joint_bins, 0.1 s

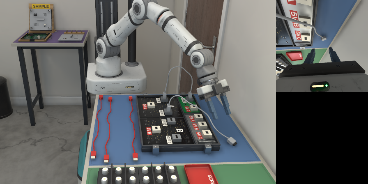R joints -32 45 73 -5 27 -157, 727 410 931, 51 27 -82, -26 95 16, 48. Torso joints 430. Base. Camera 1584 -25 1460, -89 12 -44, 12 99 2

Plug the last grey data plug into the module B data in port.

127 136 123 120 120 122 111 128 128 128 128
